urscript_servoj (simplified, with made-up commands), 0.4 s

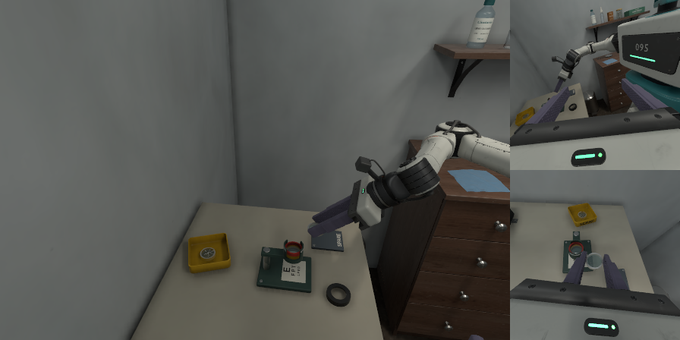R joints 66 75 -65 131 -137 82 74, 506 -359 952, 68 -22 -70, -30 -95 1, 41. L joints 43 33 -14 112 -55 88 -44, 337 58 1119, -31 -93 -22, -94 33 -8, 128. Torso joints 315. Camera 615 218 1448, 6 -86 -51, -100 -6 -2
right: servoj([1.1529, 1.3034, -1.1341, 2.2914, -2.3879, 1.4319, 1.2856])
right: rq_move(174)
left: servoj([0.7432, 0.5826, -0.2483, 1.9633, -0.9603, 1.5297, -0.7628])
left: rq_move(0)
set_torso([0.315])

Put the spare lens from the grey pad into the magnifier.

right: servoj([1.2090, 1.2010, -1.1593, 2.1289, -2.3187, 1.2659, 1.0595])
right: rq_move(194)
left: servoj([0.7481, 0.5828, -0.2479, 1.9632, -0.9583, 1.5294, -0.7587])
set_torso([0.313])
